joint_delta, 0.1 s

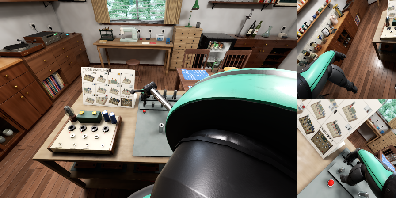R joints 9 30 13 80 14 -60 23, 486 -533 87, 1 -1 -100, 80 -59 1, 40, tips 15 19 124, 23 74 126, 6 74 126, -10 40 66, -22 39 60. L joints 10 62 46 127 78 -116 17, 311 414 494, 0 0 -100, -100 0 0, 96, tips 15 12 123, 21 -106 124, 4 -106 125, -13 -107 122, -28 -104 102. Torso joints 373. Base. Head -50 40. Camera 64 -65 659, 47 -58 -66, -77 -64 2

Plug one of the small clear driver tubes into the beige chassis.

R503490493467491534500479t500511500i500487500m500488500r500500500l500500500 B500500500
